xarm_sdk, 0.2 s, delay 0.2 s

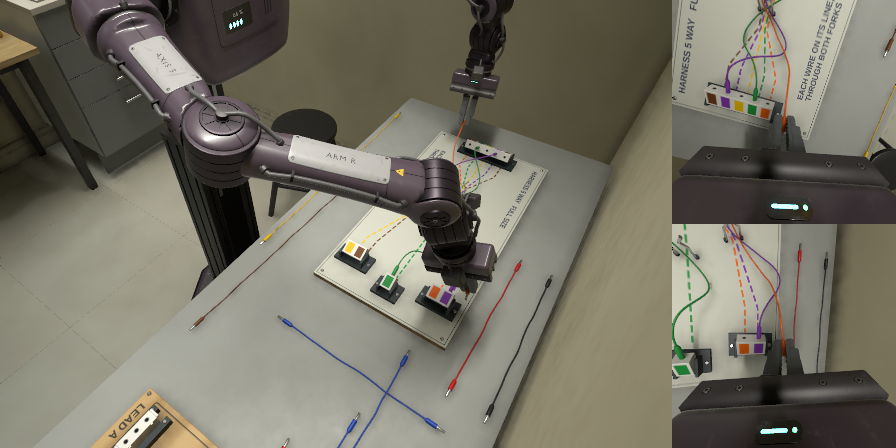R 665 -65 103, 27 28 -92, 94 12 31, 6. L 445 424 103, 4 -23 -97, -98 -19 0, 6. Base. Camera 735 -578 772, -39 55 -74, 82 57 -1
right.set_servo_cartesian([664.7, -64.8, 103.4, 161.5, -13.6, 101.5])
right.set_gripper_position(46)
left.set_servo_cartesian([445.1, 423.7, 102.8, 179.7, -13.5, -79.0])
left.set_gripper_position(47)
base.move(0.0, 0.0, 0.0)

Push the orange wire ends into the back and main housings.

right.set_servo_cartesian([627.5, -33.6, 102.5, 174.1, -25.9, 93.6])
right.set_gripper_position(0)
left.set_servo_cartesian([468.9, 386.9, 104.2, 179.6, -25.7, -87.2])
left.set_gripper_position(0)
base.move(-0.2, 0.1, 0.0)
